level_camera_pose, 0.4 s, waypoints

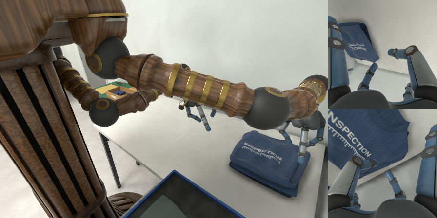R 584 543 599, 5 100 -2, 85 -5 -53, 37, tips 0 -29 179, 143 0 160, 0 28 179, -146 0 157. L 192 475 773, 42 90 -7, -90 43 7, 51, tips 0 35 179, 140 0 163, 0 -35 179, -144 0 159. Base. Camera 694, -4 47 88, 100 8 0
R646636400505600498585495447037t500500500i500500500m500500500r500500500 L548619443542590493410543507051t500500500i500500500m500500500r500500500 B500500500

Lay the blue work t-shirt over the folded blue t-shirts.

R653653400503600497577496436038i504500496 Li506500494r498500498
